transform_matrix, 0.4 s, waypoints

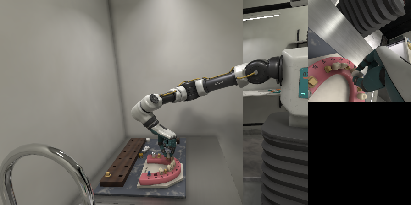R 309 -475 104, 15 9 -98, -53 85 0, 2, tips 15 34 124, 17 58 125, 7 45 63, -11 43 56, -22 42 51. Base. Camera 898 -17 486, -74 -64 -19, -64 76 -9
matrix: -0.836 -0.529 0.149 0.309 -0.521 0.849 0.091 -0.475 -0.175 -0.002 -0.985 0.104; gripper: 0.002; thumb: 0.015 0.034 0.124; index: 0.017 0.058 0.125; middle: 0.007 0.045 0.063; ring: -0.011 0.043 0.056; little: -0.022 0.042 0.051
base: 0.000 0.000 0.000

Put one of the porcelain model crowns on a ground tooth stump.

matrix: -0.735 -0.665 0.133 0.288 -0.654 0.747 0.119 -0.464 -0.179 0.001 -0.984 0.097; gripper: 0.000; thumb: 0.017 0.045 0.121; index: 0.018 0.048 0.122; middle: 0.007 0.044 0.063; little: -0.022 0.041 0.051
base: 0.000 0.000 0.001
